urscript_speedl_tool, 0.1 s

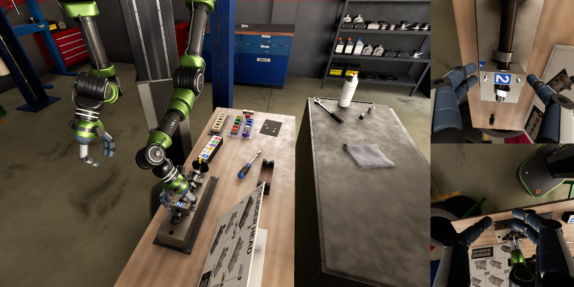R -396 489 557, 0 100 0, 37 0 93, 35, tips 0 -27 146, 12 25 147, -12 25 147. L -150 683 504, -1 100 1, 96 2 -28, 86, tips 0 52 145, 12 -51 147, -12 -51 146. Base. Camera 1599, -2 62 79, 100 2 0

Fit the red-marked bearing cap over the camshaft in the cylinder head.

speedl(in_tool([0.000, 0.000, 0.000, 0.00, 0.00, 0.00]), a=5) # right
rq_move(185) # right
set_thumb([0.000, 0.000, 0.000]) # right
set_index([0.000, 0.000, 0.000]) # right
set_middle([0.000, 0.000, 0.000]) # right
speedl(in_tool([-0.002, -0.002, -0.102, 0.00, 0.00, 0.00]), a=5) # left
rq_move(79) # left
set_thumb([0.000, 0.000, 0.000]) # left
set_index([0.000, 0.000, 0.000]) # left
set_middle([0.000, 0.000, 0.000]) # left
set_base([0.000, 0.000, 0.00])
